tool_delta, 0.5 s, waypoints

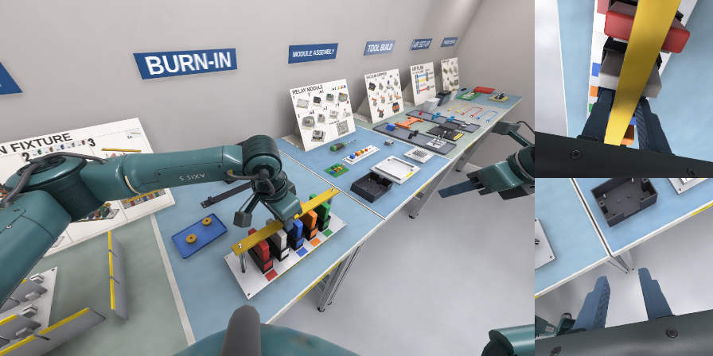R 446 305 340, -18 86 48, 94 0 35, 35. L 39 368 299, 24 96 15, -59 1 81, 29. Base. Camera 484, 0 62 79, 100 0 0

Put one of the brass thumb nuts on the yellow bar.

L497500490500500500512 B500500500
